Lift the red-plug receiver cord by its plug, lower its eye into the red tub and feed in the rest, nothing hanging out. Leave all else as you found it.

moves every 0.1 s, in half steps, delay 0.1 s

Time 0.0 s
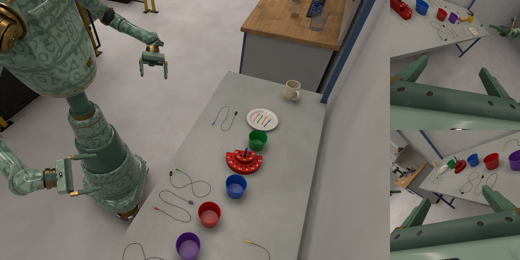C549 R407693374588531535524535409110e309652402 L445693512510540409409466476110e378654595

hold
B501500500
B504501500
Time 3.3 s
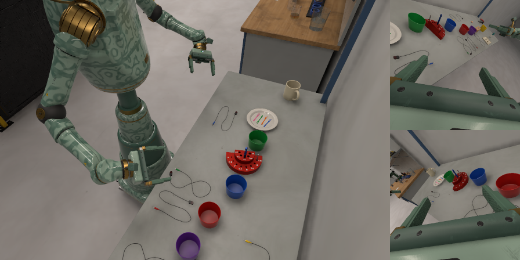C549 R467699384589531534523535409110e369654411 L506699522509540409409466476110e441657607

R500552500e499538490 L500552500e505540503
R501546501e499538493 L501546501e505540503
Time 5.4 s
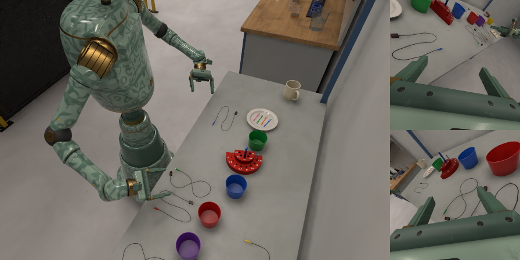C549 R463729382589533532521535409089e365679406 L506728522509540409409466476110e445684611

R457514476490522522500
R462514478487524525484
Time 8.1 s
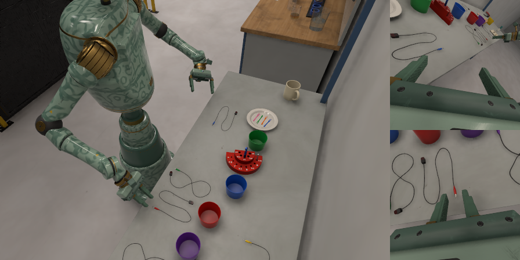C549 R446746368558576472457499410027e355676417 L506728522509540409409466476110e445684611

R529542490
R519534491
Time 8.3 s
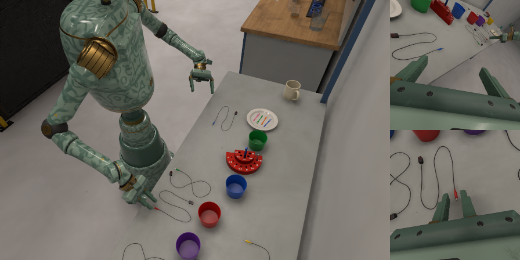C549 R449751367558577473458500409024e359680416 L506728522509540409409466476110e445684611

R512524495
R507516499
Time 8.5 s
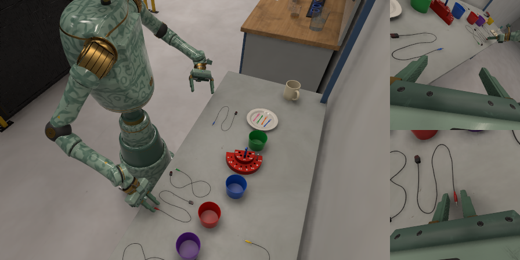C549 R451754366558577473458500409024e362682414 L506728521509540409409466476110e445684611

R503510497
R501506499
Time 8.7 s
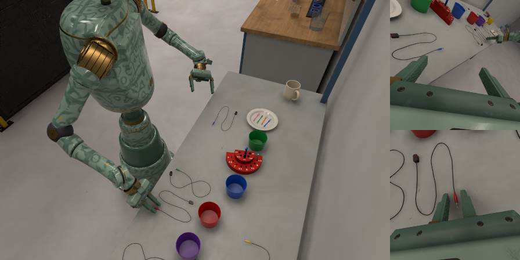C549 R452756366558577473458500409024e364683414 L506728522509540409409466476110e445684611

hold
hold
R500502500500500500476
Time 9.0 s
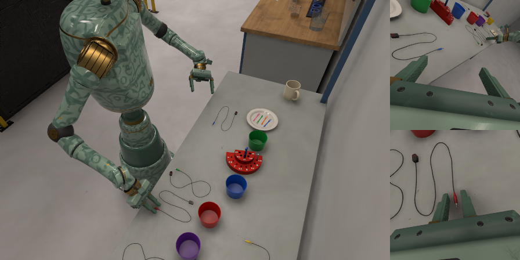C549 R452756366558577473458500409024e364683414 L506728522509540409409466476110e445684611

hold
hold
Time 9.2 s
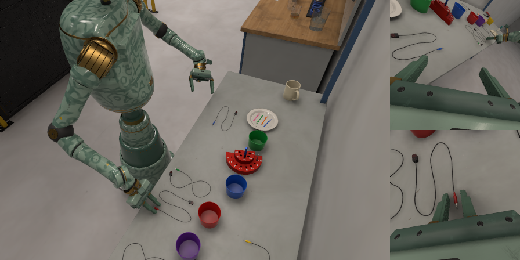C549 R452756366558577473458500409023e364683414 L506728522509540409409466476110e445684611

hold
hold
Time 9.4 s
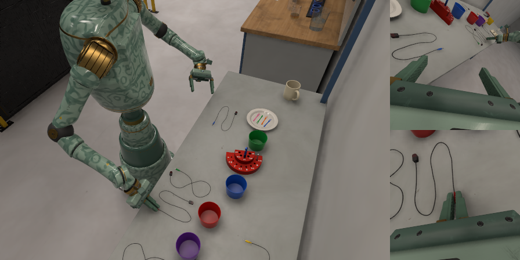C549 R452756366558577473458500409006e364683414 L506728522509540409409466476110e445684611

hold
R503484500
R504464502
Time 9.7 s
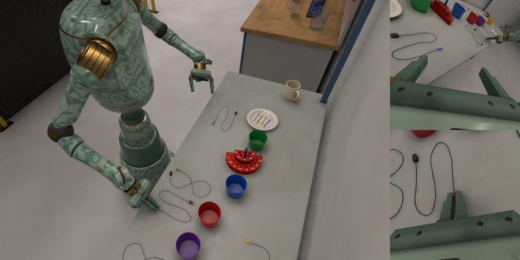C549 R452756366558577473458500409006e364683414 L506728522509540409409466476110e445684611

R510438502
R517422504
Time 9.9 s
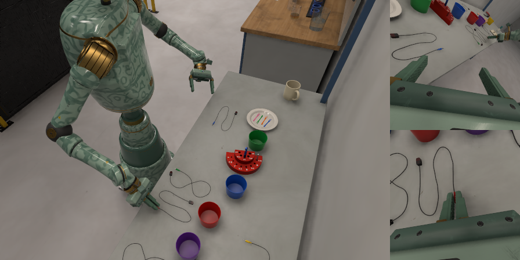C549 R452751366558577473458500409006e363682414 L506728521509540409409466476110e445684611

R528410507500498500500
R541404509500496500500
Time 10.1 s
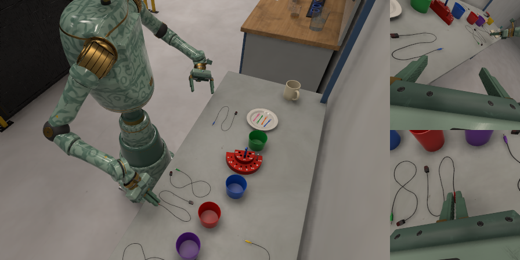C549 R454742367558577473458500409006e361680413 L506728522509540409409466476110e445684611

R548402511500492500500
R549402513500492500500
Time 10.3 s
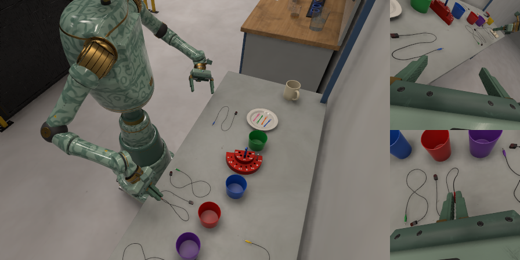C549 R459732368558577474459500409006e361678411 L506728522509540409409466476110e445684611

R549402515501492499500e519468443
R547400514500492497500
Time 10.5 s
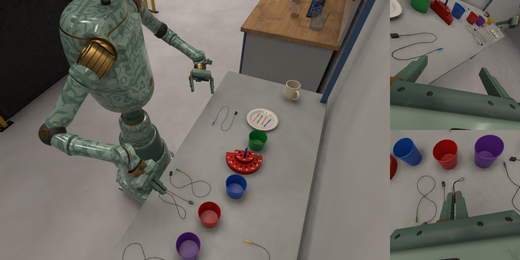C549 R464722369559577476462500407006e363676405 L506728522509540409409466476110e445684611

R545398511499490496500
R542396511497492494500
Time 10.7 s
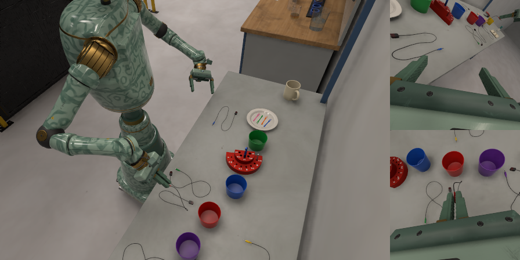C549 R469711371560576477465500406006e365672399 L506728522509540409409466476110e445684611

R536394511498492491500
R531392507496492490500
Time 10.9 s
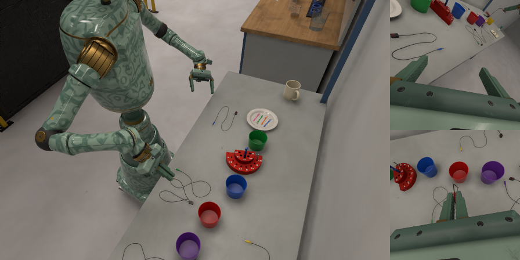C549 R473700372563575478468500405006e367669394 L506728522509540409409466476110e445684611

R525390507496492490500
R521390505496494490500
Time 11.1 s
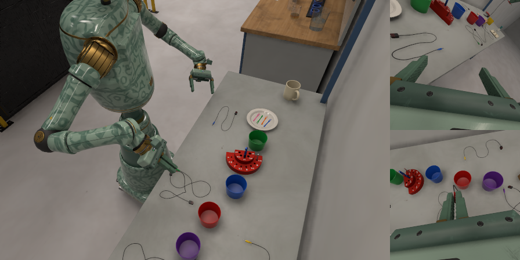C549 R476689373566572479471500404006e369666390 L506728522509540409409466476110e445684611

R518388505498494489500
R514390504498496489500
